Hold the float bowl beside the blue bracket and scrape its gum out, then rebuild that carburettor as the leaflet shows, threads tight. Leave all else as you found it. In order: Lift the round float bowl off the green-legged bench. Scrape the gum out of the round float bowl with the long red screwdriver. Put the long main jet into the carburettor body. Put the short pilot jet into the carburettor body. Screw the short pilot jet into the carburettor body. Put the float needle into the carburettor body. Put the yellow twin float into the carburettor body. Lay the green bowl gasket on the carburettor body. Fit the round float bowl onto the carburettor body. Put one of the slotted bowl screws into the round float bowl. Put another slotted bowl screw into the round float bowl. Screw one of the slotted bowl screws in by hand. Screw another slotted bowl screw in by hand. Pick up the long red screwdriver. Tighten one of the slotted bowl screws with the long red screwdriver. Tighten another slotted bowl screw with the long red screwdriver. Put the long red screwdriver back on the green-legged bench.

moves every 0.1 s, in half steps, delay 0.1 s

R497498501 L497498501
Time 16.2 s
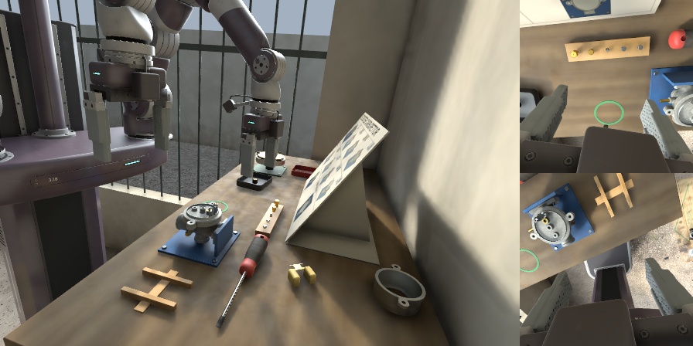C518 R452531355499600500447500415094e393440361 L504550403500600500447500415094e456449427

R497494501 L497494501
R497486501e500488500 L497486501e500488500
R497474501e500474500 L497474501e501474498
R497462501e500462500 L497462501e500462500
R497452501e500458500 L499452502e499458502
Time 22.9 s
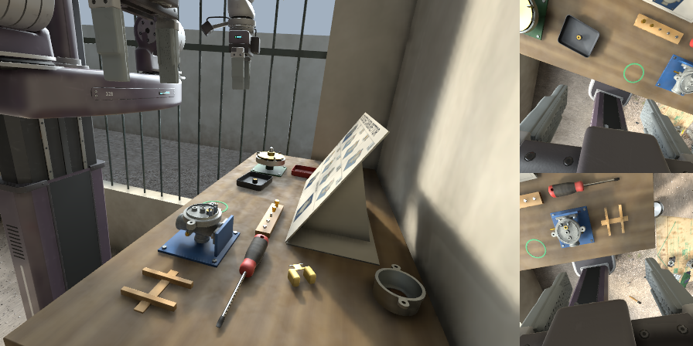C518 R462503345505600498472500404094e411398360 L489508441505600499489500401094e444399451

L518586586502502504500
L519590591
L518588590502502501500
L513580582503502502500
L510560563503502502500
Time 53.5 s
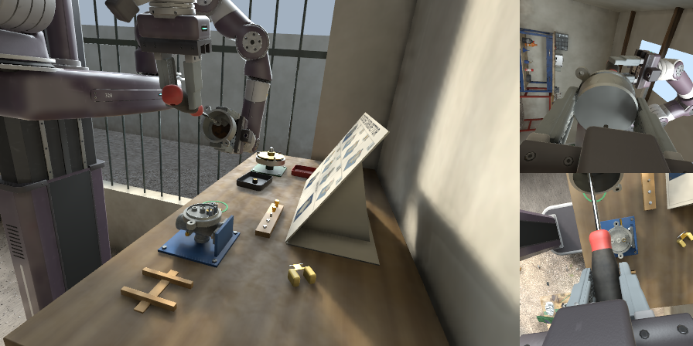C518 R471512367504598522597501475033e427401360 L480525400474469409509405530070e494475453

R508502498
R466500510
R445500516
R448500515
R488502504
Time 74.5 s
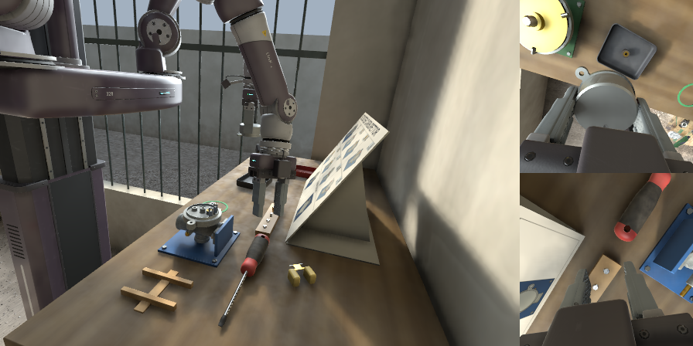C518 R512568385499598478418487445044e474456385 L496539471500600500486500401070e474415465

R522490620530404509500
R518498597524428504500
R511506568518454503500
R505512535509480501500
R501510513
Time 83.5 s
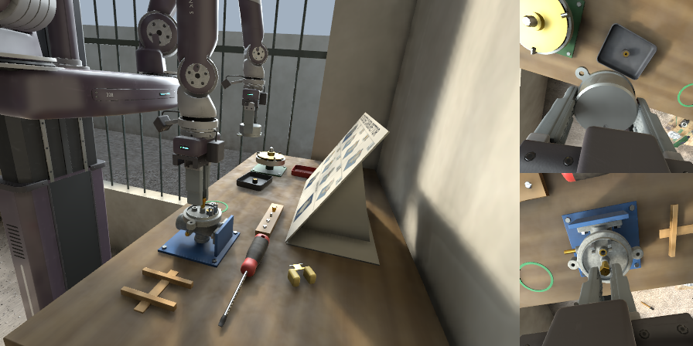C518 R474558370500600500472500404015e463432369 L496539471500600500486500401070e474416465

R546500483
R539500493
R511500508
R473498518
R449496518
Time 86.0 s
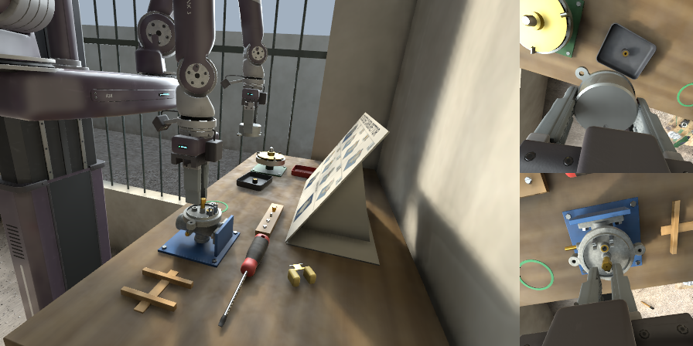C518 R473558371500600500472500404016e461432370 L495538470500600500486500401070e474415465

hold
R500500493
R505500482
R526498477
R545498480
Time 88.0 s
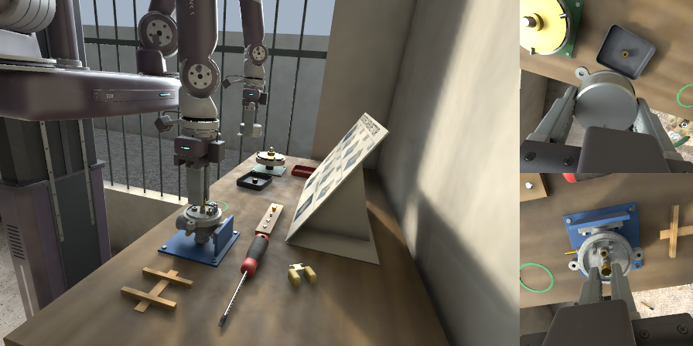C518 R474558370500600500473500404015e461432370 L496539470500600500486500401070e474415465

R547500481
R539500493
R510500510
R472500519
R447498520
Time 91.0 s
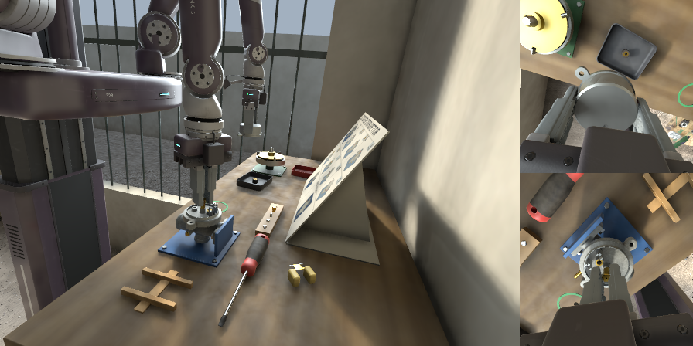C518 R477558369500600500423500436011e462433368 L496539471500600500486500401070e474415465

R498498499501534498500
R498498499501566498500
R498500499500578500500
R499500502500574500500
R499498502500544500500
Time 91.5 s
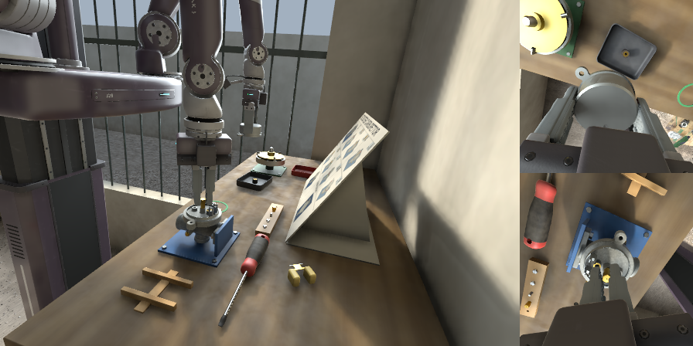C518 R477558369500600500401500483011e463433368 L496539471500600500486500401070e474415465

hold
R500498500501502498500
hold
hold
R500498500501532498500
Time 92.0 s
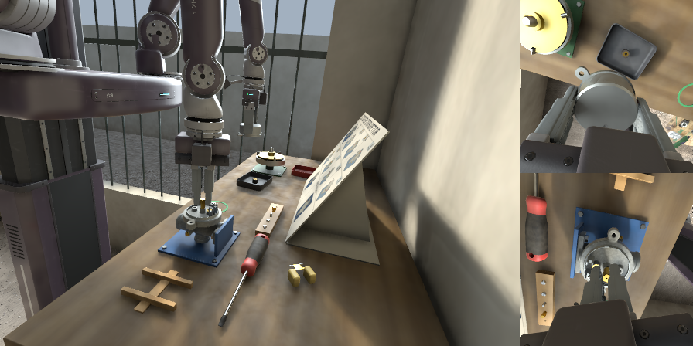C518 R477558369500600500400500490010e463433368 L496539471500600500486500401070e474415465

R500498500501564498500
R500498500500576500500
R500500500500574500500
R500500500499546497500
R498500499498518499500
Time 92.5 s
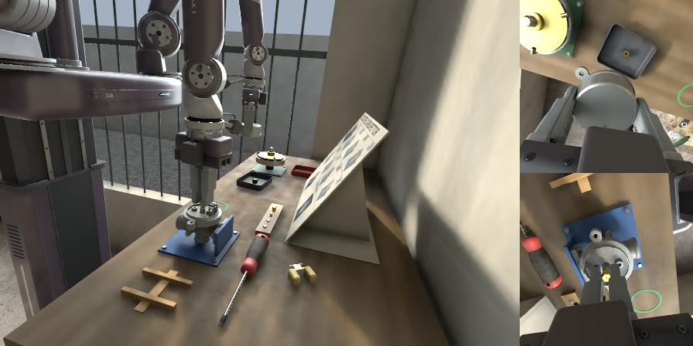C518 R477558370500600500411500546011e465432369 L496539471500600500486500401070e474415465

hold
hold
R498500499500500500512
hold
hold
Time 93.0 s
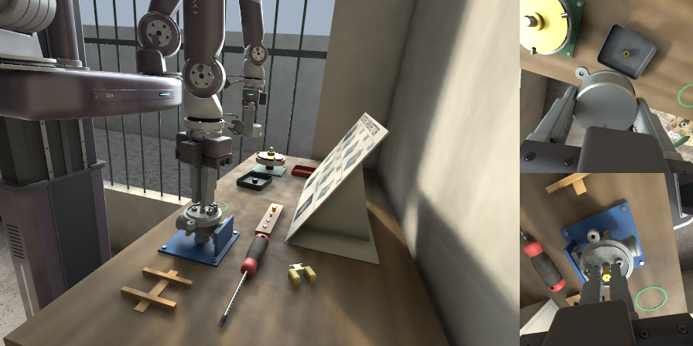C518 R477558370500600500412500547023e466432369 L496539471500600500486500401070e474415465

hold
R496496499
R496490499
R499482502500498500500
R505474506500484500500
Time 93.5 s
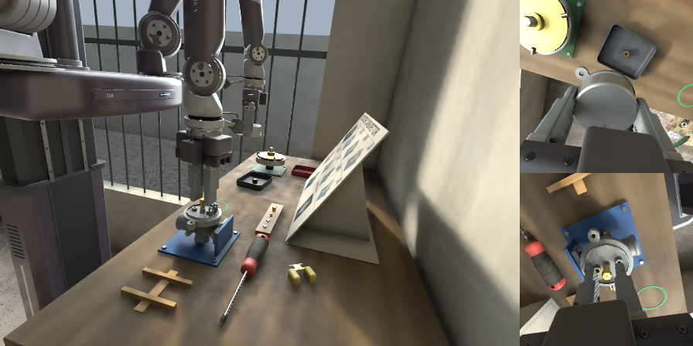C518 R477556370500600500412500547023e465431369 L496539471500600500486500401070e474415465

R516470516498466499500
R535474534498438499500
R551480553500412500500
R567488568500398500500
R577498578500396500500
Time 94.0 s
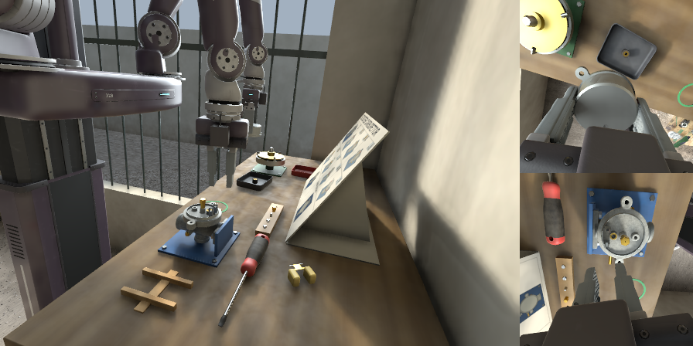C518 R489550381500600499401500483023e464429376 L496539471500600500486500401070e474415465

R579510579500400500500
R576520577502400501500
R567540568503404499500
R557558559501412498500
R542564544501434498500
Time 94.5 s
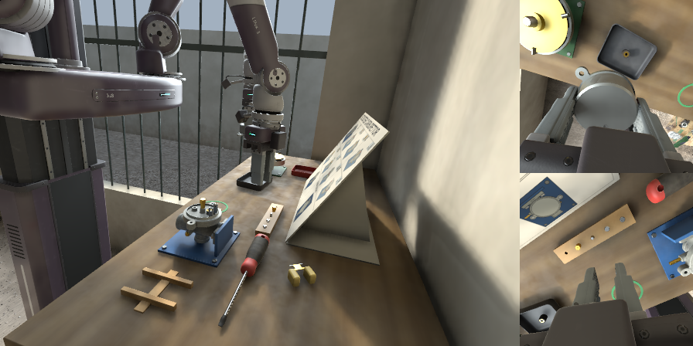C518 R509558400499600499453499412023e471445388 L496539471500600500486500401070e474415465

R530562531501454498500
R516546516502478497500
R504530505
R500512500
R498502499
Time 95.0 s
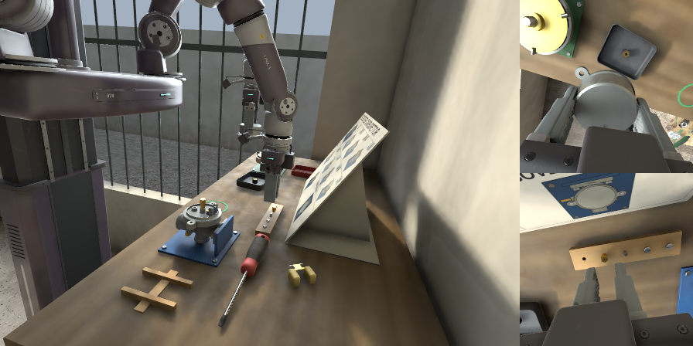C518 R514569405500600500473500404023e475457391 L496539471500600500486500401070e474415465

hold
R497500498500500500500
R498502499
R498512499
R497524501500502500500
R496528499
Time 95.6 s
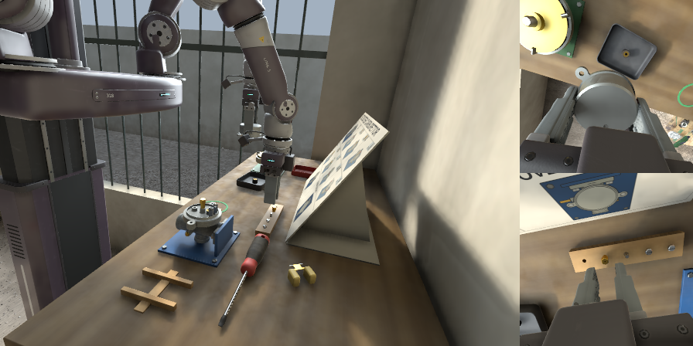C518 R514571405500600500472500404023e475459391 L496539471500600500486500401070e474415465

R498522499
hold
R498500499
hold
hold
R497498498500500500477
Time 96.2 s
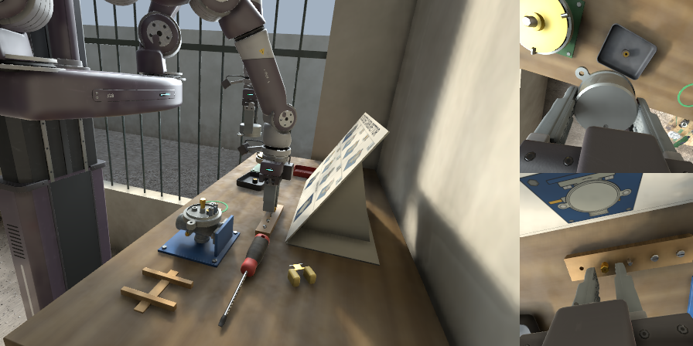C518 R514575405500600500472500404023e476462391 L496539471500600500486500401070e474415465

hold
hold
hold
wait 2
R498492499
R498486499
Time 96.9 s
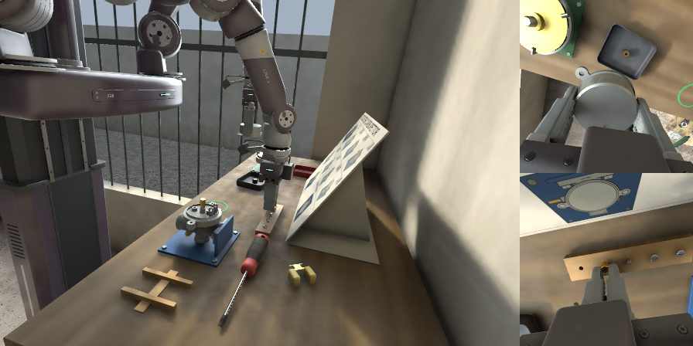C518 R514575405500600500472500404008e476462391 L496539471500600500486500401070e474415465

R498480499
R498476499
R498474499
R497472498500498500500
R490460493500492500500
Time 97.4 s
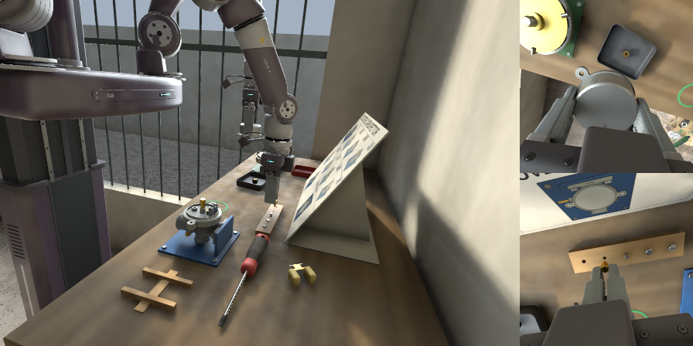C518 R514569405500600500472500404008e475456391 L496539471500600500486500401070e474415465

R483440486500482500500
R471420475500466500500
R455410464500454500500
R439418451499450502500
R427432437499450502500
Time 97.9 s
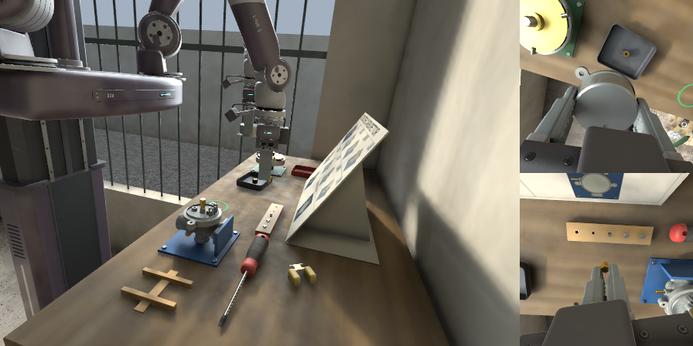C518 R506551399501600501500501400008e469440387 L496539471500600500486500401070e474415465

R414458428499452502500
R407482421498454503500
R403504418498458503500
R405520419499464502500
R417534430497478501500
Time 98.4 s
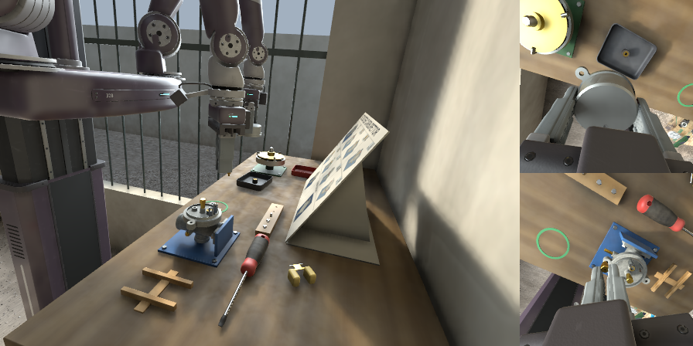C518 R480546377500600501544501410008e458423373 L496539471500600500486500401070e474415465

R433542446497490501500
R457534468
R477522481
R490512490
hold
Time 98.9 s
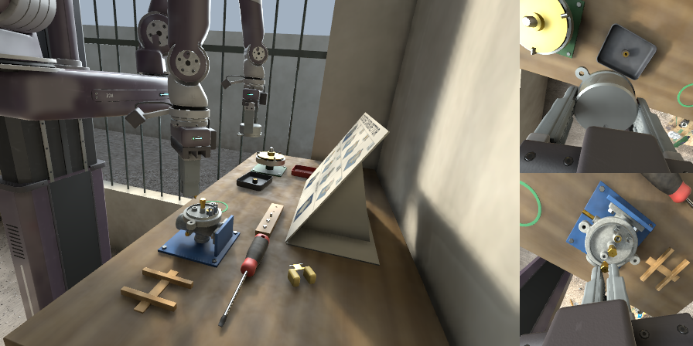C518 R470554369500600500548500412008e461428368 L496539471500600500485500401070e474415465

hold
hold
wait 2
R499500502
hold
hold
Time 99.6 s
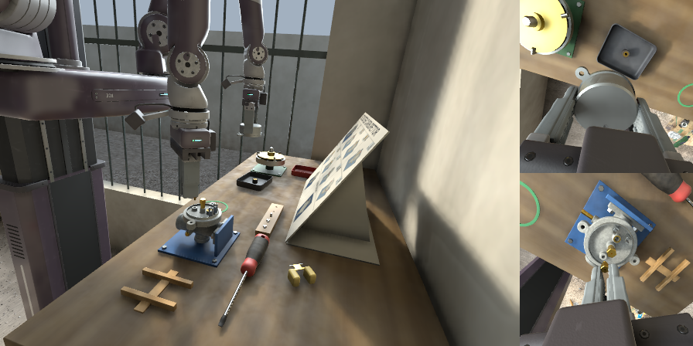C518 R470554369500600500548500412008e461428369 L496539471500600500485500401070e474415465

hold
R497504501
R496510502501500498500e517508504 Le498500499
R496512502e518510505
R497512501e510512502
R497508498e504510501
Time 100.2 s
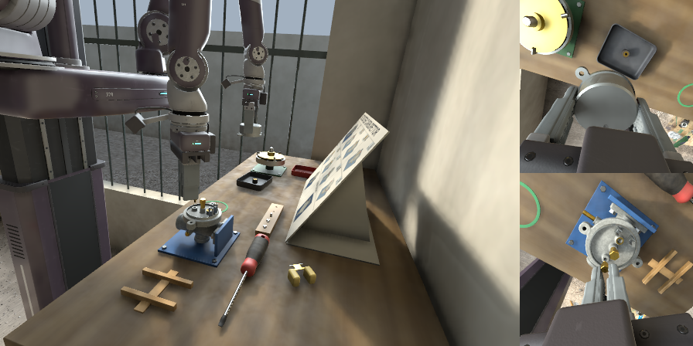C518 R470556370500600500548500412008e464431369 L496539471500600500486500401070e474416465

R497504498e502504501
Re502502501
hold
hold
hold
R498500499
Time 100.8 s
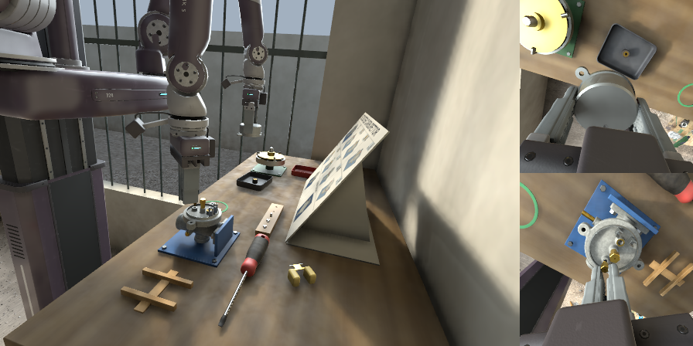C518 R470558370500600500548500412008e464431369 L496539471500600500486500401070e474416465

R498502499
R498506499
R497510501
hold
R498508499499500502500
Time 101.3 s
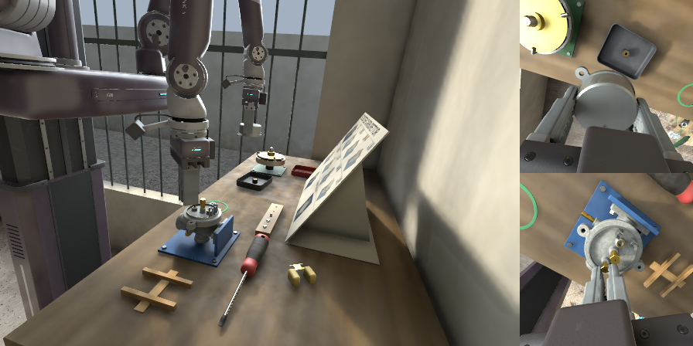C518 R470558370501600500548500412008e465432369 L496539471500600500486500401070e474416465

hold
hold
R498502499
R497496498
R496496499
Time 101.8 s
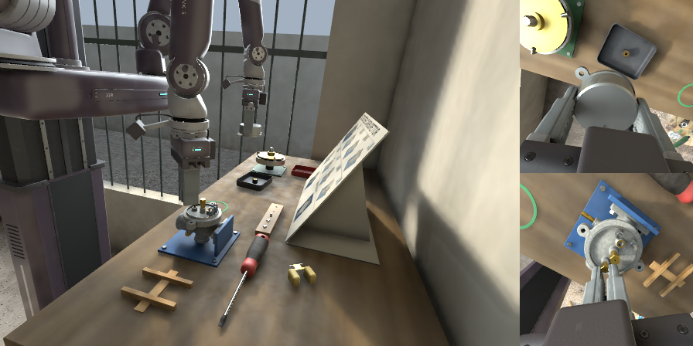C518 R470558370500600500548500412008e464432369 L496539471500600500486500401070e474416465

hold
R496502499
R496508499
hold
hold
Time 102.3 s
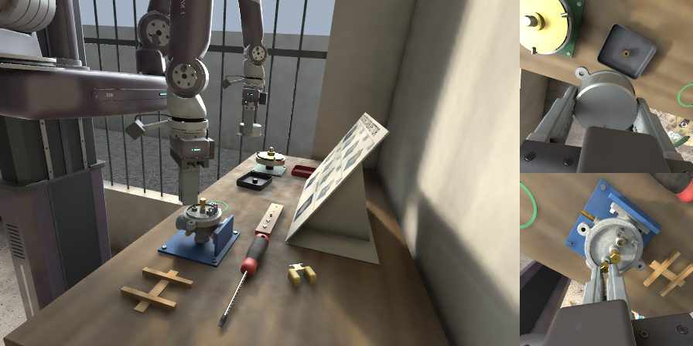C518 R470558370500600500548500412008e465432370 L496539471500600500486500401070e474415465

R498502499
R498496499
R499496497
hold
R498502499
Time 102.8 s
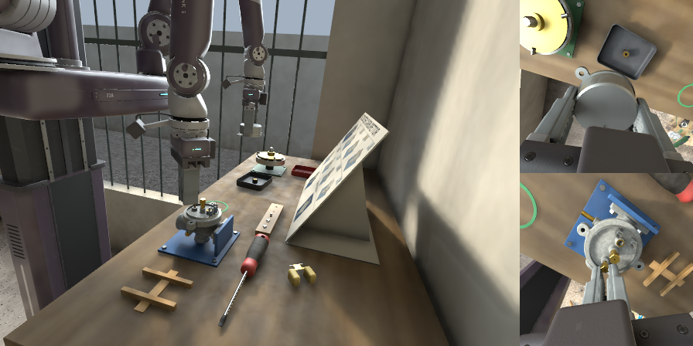C518 R470558370500600500548500412008e464432369 L496539471500600500486500401070e474416465

R498508499
hold
hold
hold
R498500503501544498500
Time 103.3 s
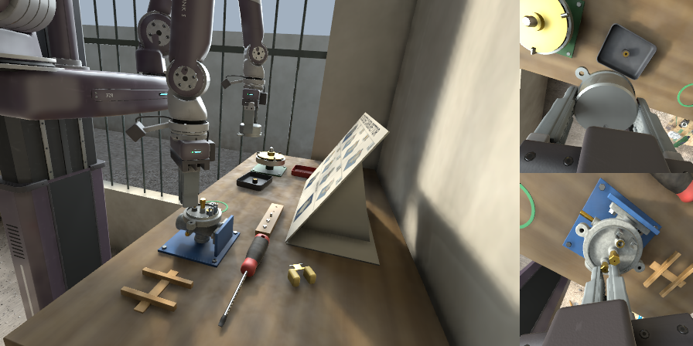C518 R470559369500600500548500412008e465433369 L496539471500600500486500401070e474416465

R497500508501586498500e503502507 Le498500499
R499500509501602498500e503502509
R500500510503604499500e499502509
R503500509503604499500e497502508 Le504500501
R503500509503602499500e497502508
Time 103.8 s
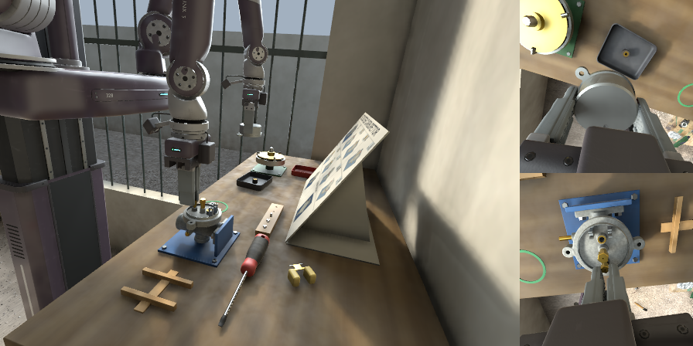C518 R470559372500600500461500408008e465433372 L496539471500600500486500401070e474416465

R506500509501604498500e498502506
R505500506501596498500e498502506
R505500503501560498500e499502502
R502500501501522498500
hold
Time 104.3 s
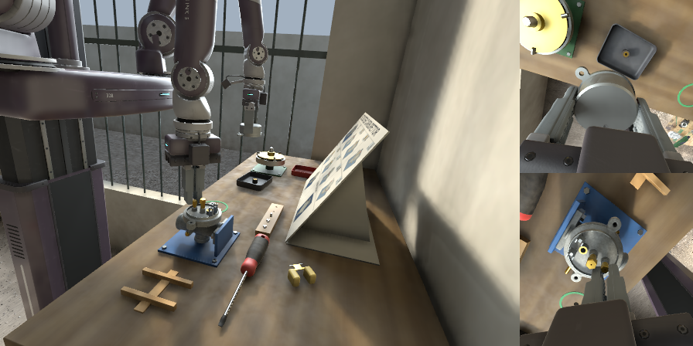C518 R471559373500600500412500452008e465433373 L496539471500600500486500401070e474416465

hold
R500500500500500500540
R500500500500500500540
R497500501500498500537
hold
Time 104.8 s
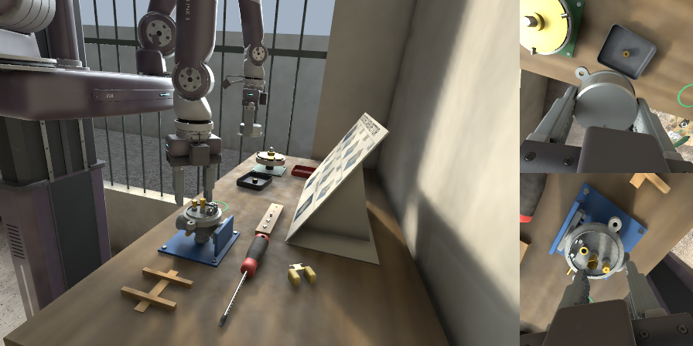C518 R472560374500600500412500452056e465433373 L496539471500600500486500401070e473416465

R498498499
R507502497
R517504497
R530502484
R537500475e505506475 Le502500501
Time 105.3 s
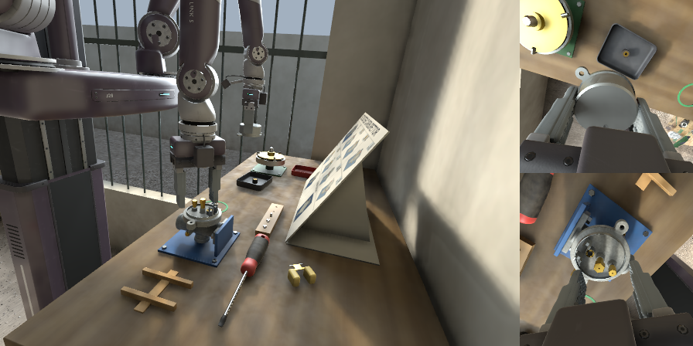C518 R474560373500600500412500452056e466434373 L496539471500600500486500401070e473416465

R530498484e499506484
R515498503e496504502 Le500500500
R493498527
R481498545501502498500
R478498536
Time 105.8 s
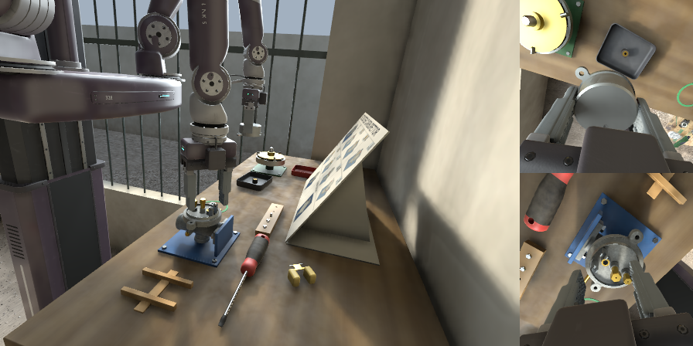C518 R477560374500600500412500452057e465435373 L495538470500600500486500401070e474415465

R485498511
R503498478
R518498454500500500500
R521500466
R513500495
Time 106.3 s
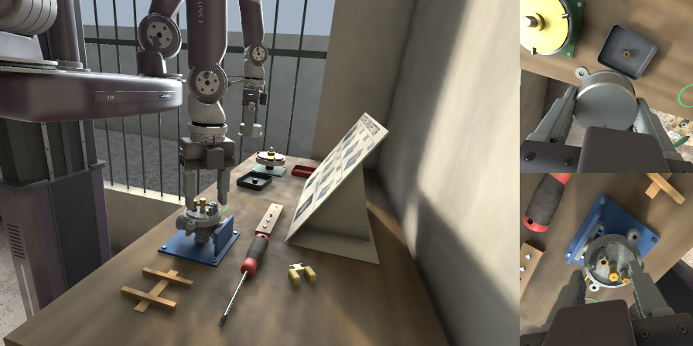C518 R480560370500600500412500452056e466435369 L496539470500600500486500401070e474416465

R493498527
R480496547
R478496538
R485498511
R503498475
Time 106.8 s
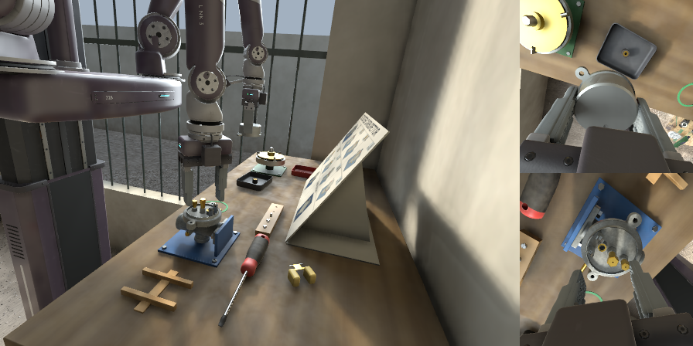C518 R476560376500600500412500452056e465435375 L496539471500600500486500401070e474416465

R519500452
R521500466
R515498496
R493498527
R480498547
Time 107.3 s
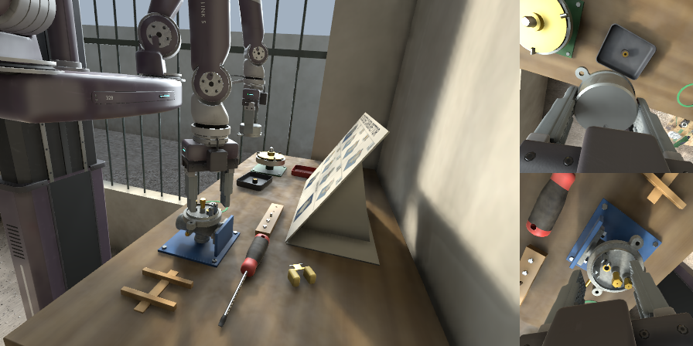C518 R479560372499600500412499452058e466435371 L496538470500600500486500401070e474416465

R477496537
R485496511
R503498478
R518500454
R521500466
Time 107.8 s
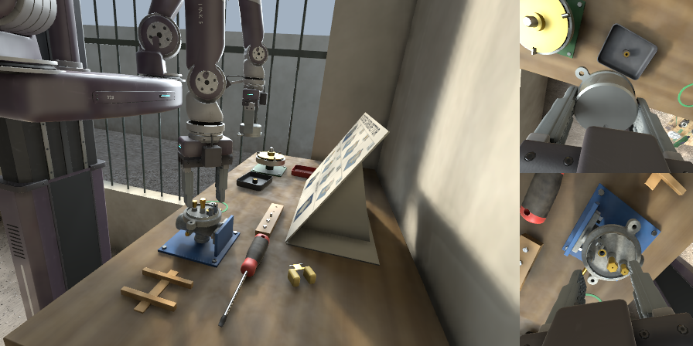C518 R478560372500600500412500452056e466435370 L496539471500600500486500401070e474416465

R515498496
R493498527
R480498547
R485496539
R496496519
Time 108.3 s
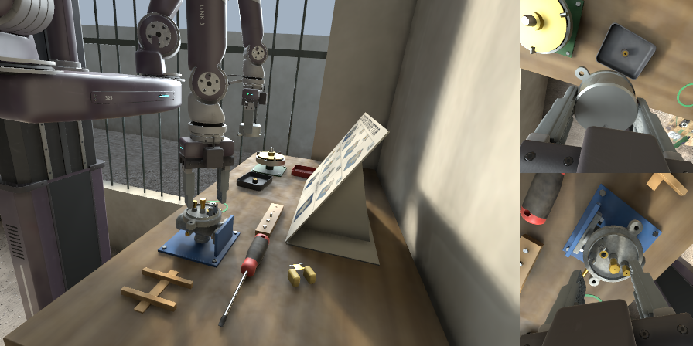C518 R477560376500600500412499452058e465435374 L495539470500600500486500401070e474416465

hold
hold
R496498502
R491498496
R504498473
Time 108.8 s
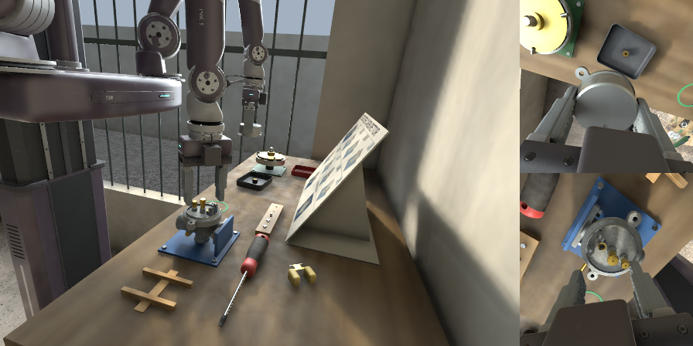C518 R476560376500600500412500452056e465435375 L496539471500600500486500401070e474416465

R519500455
R520500468
R515498496
R495498525
R481496545
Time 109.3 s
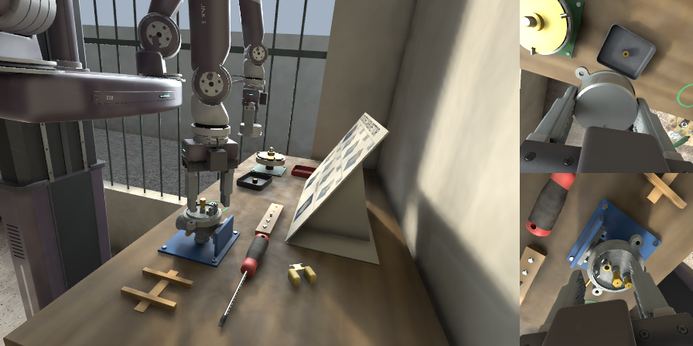C518 R479560372499600500412499452058e466435371 L496538470500600500485500401070e474416465

R478496538
R484496513
R502498477
R519500452
R521500466
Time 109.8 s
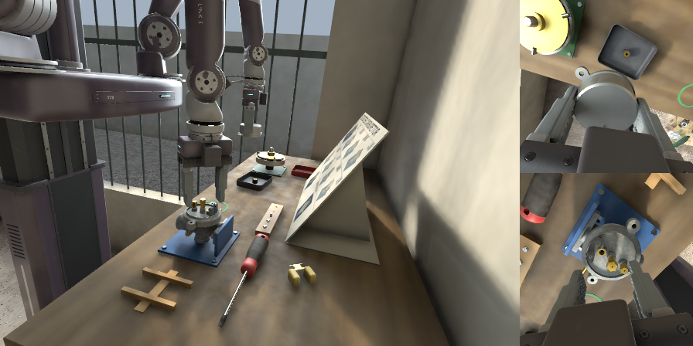C518 R478560372500600500412500452056e466435370 L496539471500600500486500401070e474416465

R515498496
R495498528
R480498547
R478498536
R485498511
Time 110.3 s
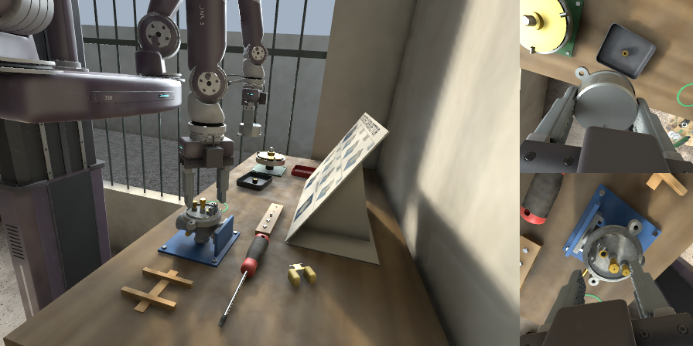C518 R476560376500600500412500452057e465435374 L496539470500600500486500401070e474416465

R502498480
R518498454
R521500466
R515498496
R493498527
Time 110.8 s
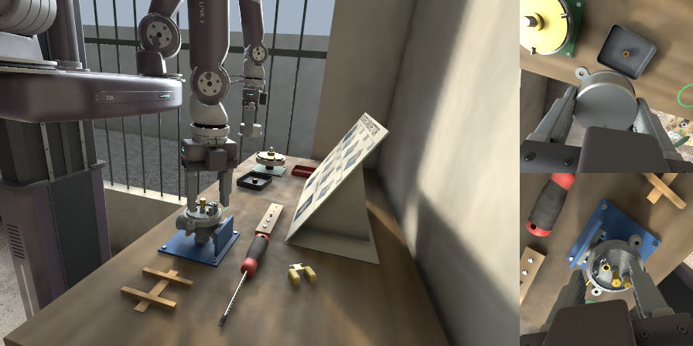C518 R480560370500600500412500452058e466435370 L496539470500600500485500401070e474416465

R478496546
R470496535
R470498508501494498500
R466500486500456500500
R468500476500418500500
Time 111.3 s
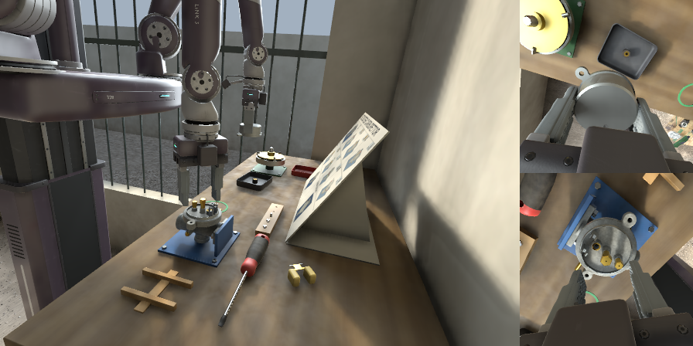C518 R473560375500600500420500440056e464434373 L496539471500600500486500401070e474416465

R476498478500400500500
R485498487500398500500
R494498491500396500500
R497498491498396499500
R500500490498396499500
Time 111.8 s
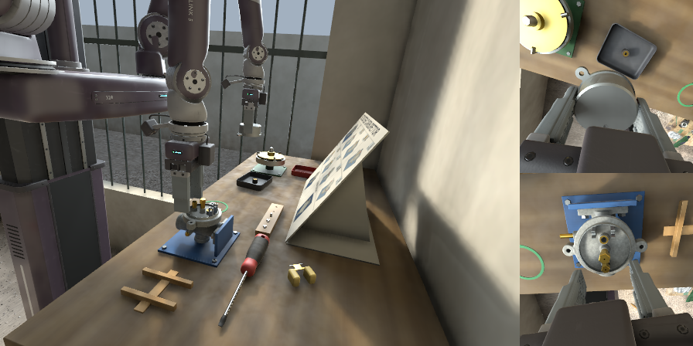C518 R470560371500600500505500400056e461434370 L496539471500600500486500401070e474416465

R500498490500406500500
R497498493500442500500
hold
hold
R498498499500500500460
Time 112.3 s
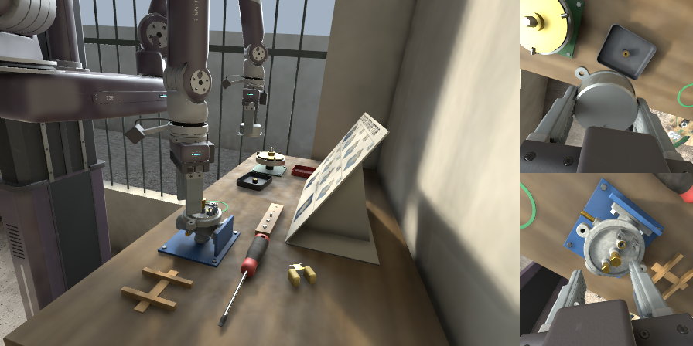C518 R470560369500600500548500412056e461434369 L496539471500600500486500401070e474416465

R498500499500500500460
R498500499500502500461
hold
R494498501500500500500
hold
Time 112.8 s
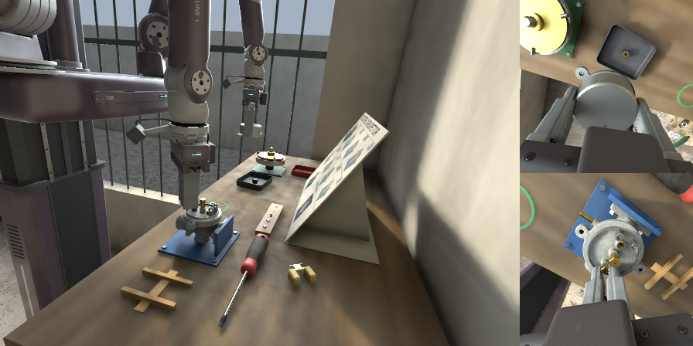C518 R470560369500600500548500412008e461434369 L496539470500600500485500401070e474416465

hold
hold
R495498504500520500500
R494498505500542500500
R494498505500550500500
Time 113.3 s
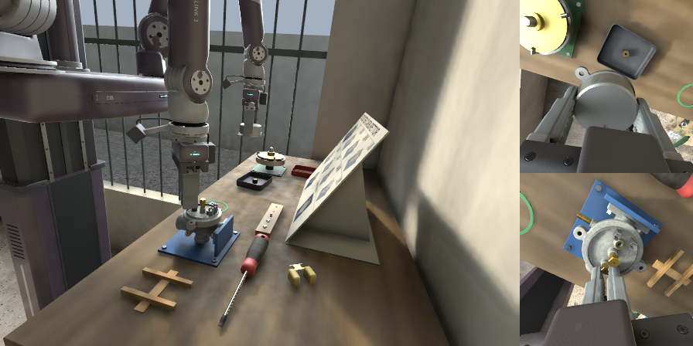C518 R470560370500600499534499406009e461434369 L496539470500600500486500401070e474416465

R494498505502548501500
R495498504503532499500
hold
hold
R494498501500500500510
